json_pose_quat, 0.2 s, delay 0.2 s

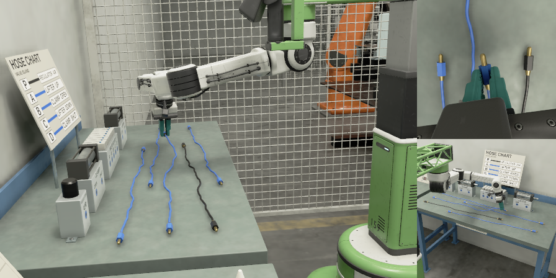R 758 -312 73, 5 -26 -96, -98 -18 0, 14. Base. Camera 778 1366 503, -11 -96 -27, -99 13 -4
{"arm": {"position": [0.758, -0.312, 0.073], "rotation": [0.084, 0.762, -0.634, 0.104], "gripper": 0.014}, "base": [0.000, 0.000, 0.000]}

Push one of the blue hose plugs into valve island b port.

{"arm": {"position": [0.783, -0.268, 0.091], "rotation": [0.068, 0.850, -0.510, 0.112], "gripper": 0.000}}
